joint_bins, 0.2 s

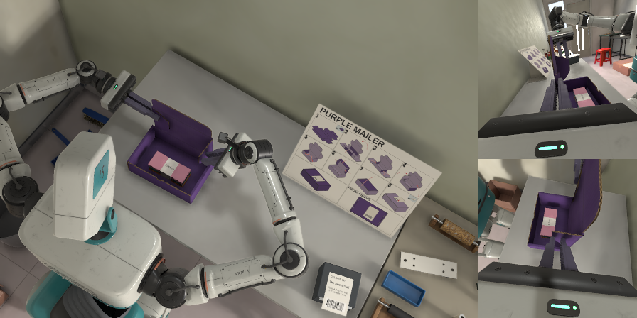R joints 118 51 -104 101 132 -69 -45, 448 -111 171, 0 57 -82, 100 0 0, 14. L joints 81 60 -85 92 -12 56 -91, 489 98 183, 1 -99 -14, -100 -1 -6, 6. Torso joints 215. Base. Camera -180 -405 1686, 40 13 -91, 49 -87 9

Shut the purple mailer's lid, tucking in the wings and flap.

127 134 128 143 123 134 135 28 116 140 137 148 124 116 96 0 128 128 128 128
